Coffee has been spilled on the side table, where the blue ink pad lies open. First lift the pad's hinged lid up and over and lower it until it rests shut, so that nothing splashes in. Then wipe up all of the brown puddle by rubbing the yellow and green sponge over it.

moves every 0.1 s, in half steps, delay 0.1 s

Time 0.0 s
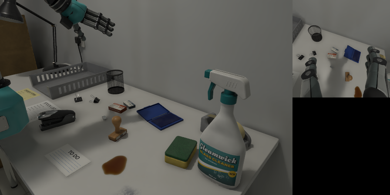C524 R464526432552569550584471454106t500436622i519562623m500562623r481562623

hold
R505508502498502501500t500503500i500496500m500496500r500496500
R513522506494506502500t500507500i500493500m500493500r500493500
R525540510489512504500t500510500i500490500m500490500r500490500
R537556514483518506500t500511499i500490499m500490499r500490499
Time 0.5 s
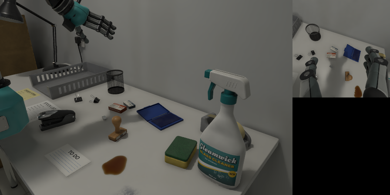C524 R466530433552572546583471452101t500441622i519557624m500557624r481557624

R547570517479522507500t500509499i500490499m500490499r500490499
R552578521477524508500t500508500i500490500m500490500r500490500
R553582523476526509500t500506500i500489500m500489500r500489500
R553582523476526509500t500506500i500488500m500488500r500488500
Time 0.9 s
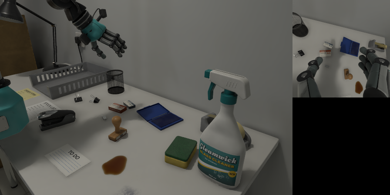C524 R476546437553581525576468444079t500451622i519545623m500545623r481545623

R554582521477526508500t500507500i500488500m500488500r500488500
R554584521476526509500t500508499i500488500m500488500r500488500
R555584523476526509500t500509499i500488500m500488500r500488500
R555582523477524508500t500510500i500488500m500488500r500488500
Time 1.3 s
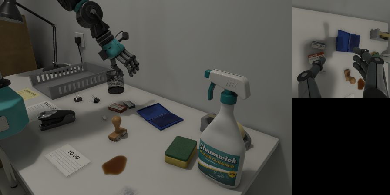C524 R488565441549587500567462436058t500458622i519531623m500531623r481531623

R552578521477524508500t500510500i500495500m500495500r500495500
R551574522477522508500t500510500i500495500m500495500r500495500
R550568520481520507500t500511500
R547564519483520506500i500499500m500499500r500499500
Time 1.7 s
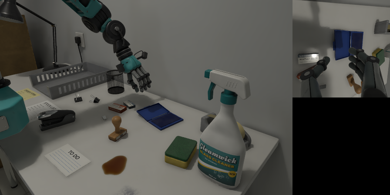C524 R500582445540588476558455432039t500468622i519522623m500522623r481522623

R538552516485516505500t500509498i500494499m500494499r500494499
R526536512488510502500t500501500i500499500m500499500r500499500
R515518507494506500500t500503500
R506508504t500506499i500498499m500498499r500498499
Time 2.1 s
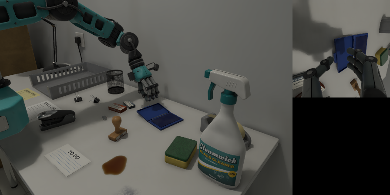C524 R507592447534587463553450431029t500476621i519519623m500519623r481519623

Rt500516495i500493498m500493498r500493498
Rt500501500i500501500m500501500r500501500
hold
R499500498i500505501m500505501r500505501
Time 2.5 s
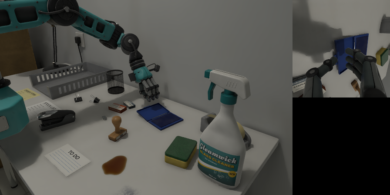C524 R507592447534586463552450431019t500483620i519517622m500517622r481517622

R496502495
R494504494
R492504495
R492506495
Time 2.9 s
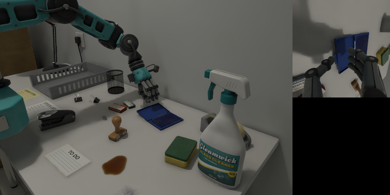C524 R506593446534586463552450431027t500478621i519520623m500520623r481520623

R492506495
R492506495
R492504495
R494504496
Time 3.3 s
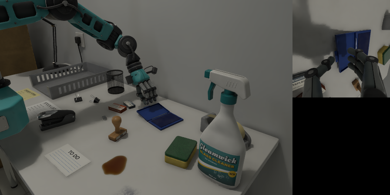C524 R504594445534586463552450431028t500478621i519520623m500520623r481520623

R494508496
R494510496
R497510497
R499510498
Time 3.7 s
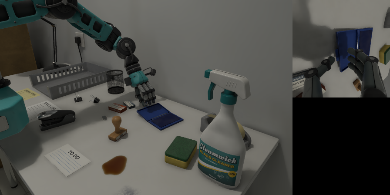C524 R503596444534586463552450431028t500478621i519520623m500520623r481520623

R499510498
R500510500
R500512500
R500512500
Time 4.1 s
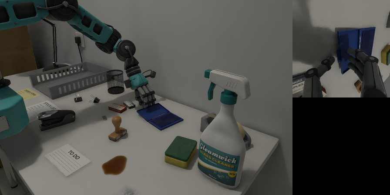C524 R503598444534587463552450431028t500478621i519520623m500520623r481520623

R500510500
R500500500
Rt500498501
hold
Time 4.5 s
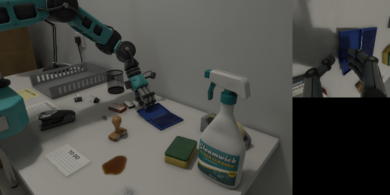C524 R503599444534587463552450431027t500479621i519520623m500520623r481520623

hold
hold
hold
R504500494t500499501
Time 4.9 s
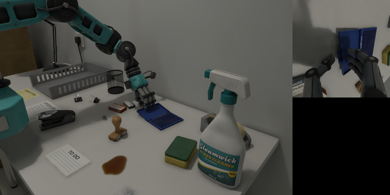C524 R503599444534587463552450431027t500478621i519520623m500520623r481520623

R509500488
R510494488
R507488491
R506480494
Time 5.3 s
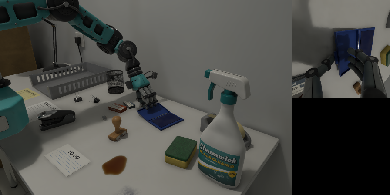C524 R505598442534587463552450431028t500478622i519520623m500520623r481520623

R504472494
R505466492
R510464488
R514462480506502500500
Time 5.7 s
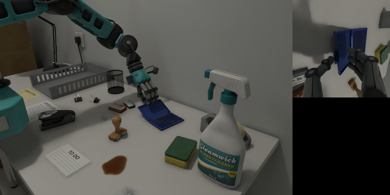C524 R506592440534587463552450431029t500477622i519520623m500520623r481520623

R518464472515504501500
R524470468524506502500
R526478467532508501500
R526486467536510500500
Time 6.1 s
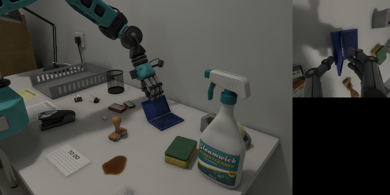C524 R510585434533591474549460423029t500477622i519521623m500521623r481521623

R530492470536512500500
R534502475537510502500
R532510478537510502500
R531510480536510500500
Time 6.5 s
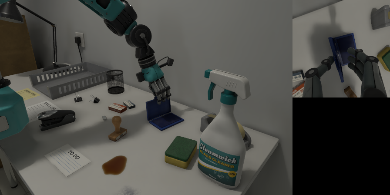C524 R517584429531595497542483411029t500477622i519521623m500521623r481521623

R529508481536510500500
R528510477536510500500
R523516475536510500500
R520520474537510502500
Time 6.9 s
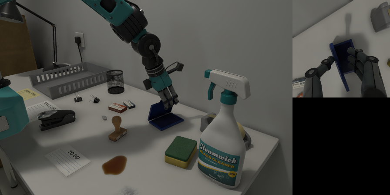C524 R523586424533592520535508407029t500477622i519521623m500521623r481521623

R516524475537508502500
R515528477530506500500
R512530481519506500500
R511526483510504498500
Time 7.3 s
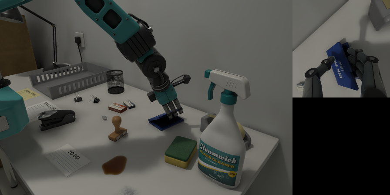C524 R527592420534585539529530409029t500477622i519521623m500521623r481521623

R508522487
R509516488
R508512493
R506508494
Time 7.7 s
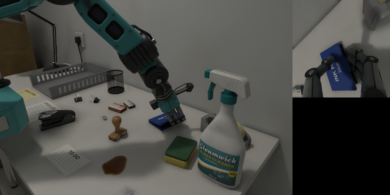C524 R528596417535584541528533410029t500477622i519521623m500521623r481521623

R502508495
R503506497
hold
R501502497
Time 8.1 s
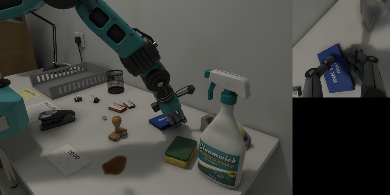C524 R529597416535584541528532410029t500477622i519521623m500521623r481521623

R501502497
R501502497
R501500497
R503500497
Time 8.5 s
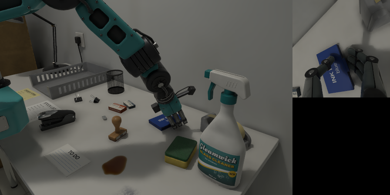C524 R529598415535584541528532410029t500477622i519521623m500521623r481521623

R503500497
R504500494
R506500494
hold
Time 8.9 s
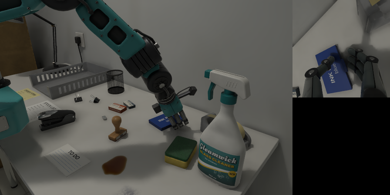C524 R530598414535584541528532410029t500477622i519521623m500521623r481521623

hold
hold
R496486495497494499500t500497499i500504500m500504500r500504500
R492472490494486496500t500494499i500507500m500507500r500507500
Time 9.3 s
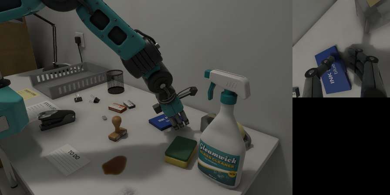C524 R530597414535584541529532410029t500477622i519521623m500521623r481521623

R489460481491480493500t500490499i500510500m500510500r500510500
R488456472488474491500t500488500i500511500m500511500r500511500
R495460462486472490500t500488500i500512500m500512500r500512500
R502472453486470490500t500487500i500512500m500512500r500512500
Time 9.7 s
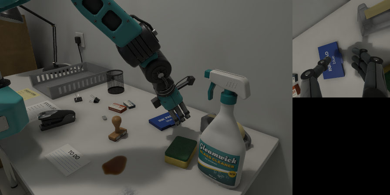C524 R528589409533585540545523414049t500468622i519531623m500531623r481531623

R508482446486470490500t500489500i500511500m500511500r500511500
R514488438486472490500t500492500
R513492436486472490500
R511494436488470491500
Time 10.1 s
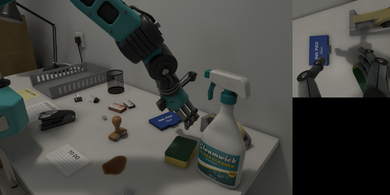C524 R530585396531587538565510424071t500457622i519543623m500543623r481543623

R505498437488470491500
R498504437486472490500
R489508440486472490500
R482512445488474490500
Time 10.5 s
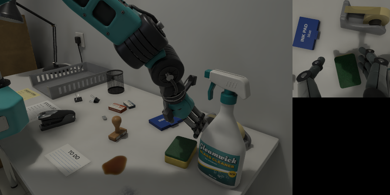C524 R530585383529589536580498440073t500456622i519543623m500544623r481543623

R482512457491480493500
R488508472494486496500
R493504486495492498500
hold
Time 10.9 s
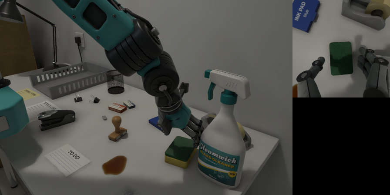C524 R527587374529589534587490452073t500455622i519544623m500544623r481543623

R500500500500500500500
hold
R500504500
R501516502
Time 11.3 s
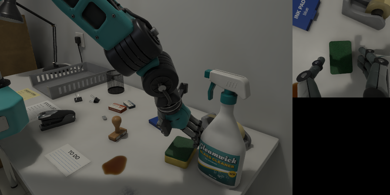C524 R527587374529589534588489453073t500455622i519544623m500544623r481543623

R501528504
R501534504
R501538502
R500534500
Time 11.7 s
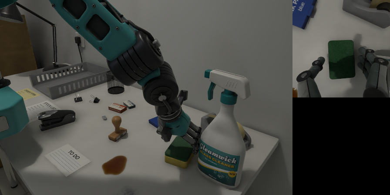C524 R527593374529589534588490453073t500455622i519544623m500544623r481543623

R498530501
R500516500
hold
hold
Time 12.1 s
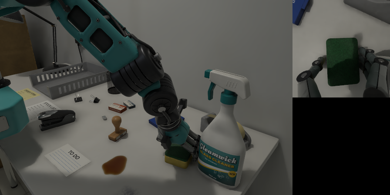C524 R527598375529589534588490453073t500455622i519544623m500544623r481543623

hold
Rt500506500i500496500m500496500r500496500
Rt500510500i500493500m500493500r500492500
Rt500512500i500489500m500490500r500489500
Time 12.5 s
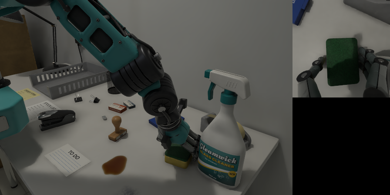C524 R527598374529589534588490453070t500458622i519542623m500542623r481542623

Ri500488500m500488500r500489500
Ri500495500m500495500r500495500
Rt500506500i500495500m500495500r500495500
Rt500494500i500496500m500495500r500495500
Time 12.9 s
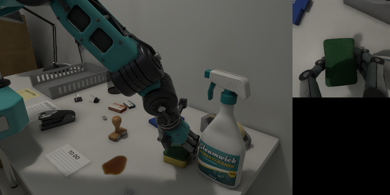C524 R527598374529589534588489453055t500464622i519533623m500534623r481534623

hold
Rt500502500i500499500m500499500r500499500
Rt500510499i500498500m500498500r500498500
Rt500516498i500496499m500496499r500496499
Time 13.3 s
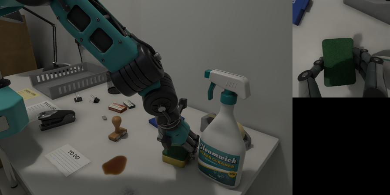C524 R527598374529589534588490453058t500460622i519531623m500532623r481532623

Rt500516498i500495499m500495499r500495499
R496492499t500514498i500494499m500494499r500494499
R487478498t500512498i500494499m500493499r500493499
R468468493t500511498i500493499m500493499r500492499
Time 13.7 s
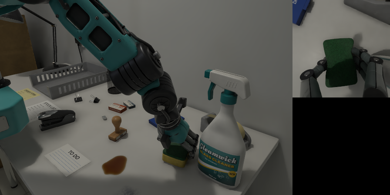C524 R526597374529589534588489453046t500469621i519529623m500530623r481531623

R442466487t500511498m500493499
R417474483t500509499i500495500m500494500
R403490480t500506499m500495500r500495500
R401502478t500504500i500497500m500497500
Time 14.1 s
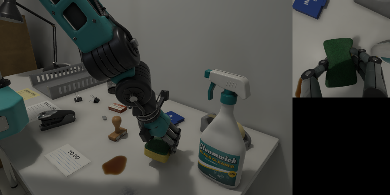C524 R512591372530589534587489453040t500472621i519526622m500527623r481528623

R408510482t500503500i500498500r500496500
R424518485t500502500m500498500r500497500
R443528489t500502500i500499500
R461530491
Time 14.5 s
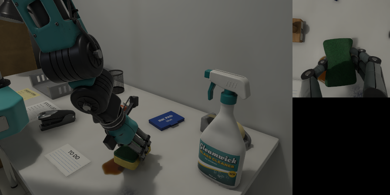C524 R493594368530589534587489452043t500469622i519526623m500528623r481529623

R473530495t500503500m500498500r500497500
R483522495
R493510498m500498500r500497500
R497506499t500505499
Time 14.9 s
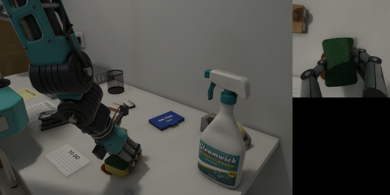C524 R488599367530589534587489453046t500468622i519527623m500528623r481529623

Rt500507499i500496500m500496499r500495499
hold
Rt500507499
R496502508t500506499
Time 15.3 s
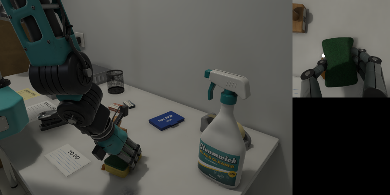C524 R488599367530589534587489453045t500469622i519527623m500528623r481529623

R492502524t500505500i500497500m500497500r500497500
R481502530t500504500
R468502522t500503500i500498500
R460504506m500497500r500497500
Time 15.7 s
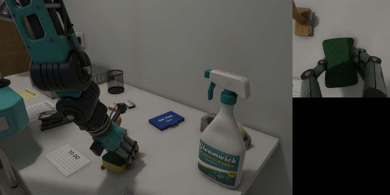C524 R485599371530589534587489452045t500469622i519528624m500529623r481529623

R461504486
R468502469
R477502459t500504499
R493502456t500506499i500496499m500496499r500496499
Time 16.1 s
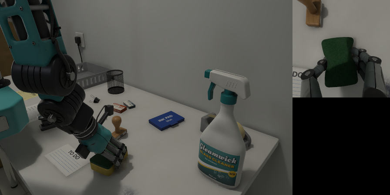C524 R478599368530589534587489452046t500468622i519528624m500529624r481530624

R510502456t500507499m500495499r500495499
R527502469t500509499i500495499r500494499
R541502489
R544502510t500508499r500496500
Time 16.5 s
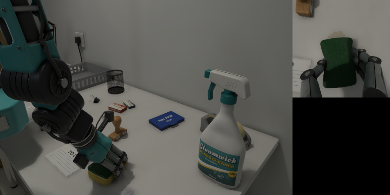C524 R481599360529589534587489453045t500468622i519526623m500527623r481527623

R537502527t500507499i500498500m500497500r500498500
R525502540t500505499m500498500
R513502546t500504500r500498500
R496502542i500498500r500498500
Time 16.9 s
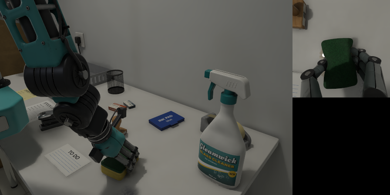C524 R487599366529589534587489453044t500469622i519526623m500528623r481528623

R476502534t500503500i500498500m500498500
R464502517i500498500r500498500
R459502498
R462502478t500505499r500496499
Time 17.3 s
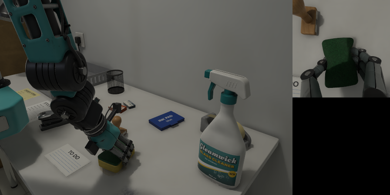C524 R482599371530589534587489453046t500468622i519527624m500529624r481530624

R472502463t500506499i500496499m500496499
R486502456t500507499r500495499
R503502454
R519502463
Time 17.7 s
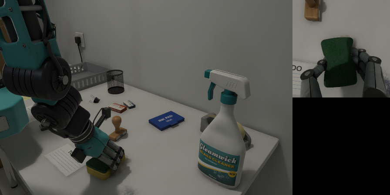C524 R477599364529589534587489453045t500468622i519527623m500528623r481528623

R535502479
R542502500t500506500i500498500r500497500
R541502519t500505500r500498500
R532502531m500498500
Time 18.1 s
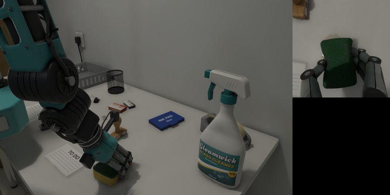C524 R484599361529589534587489453045t500468622i519526623m500528623r481528623

R521502535
R512502528t500506499
Rm500497500r500497500
hold
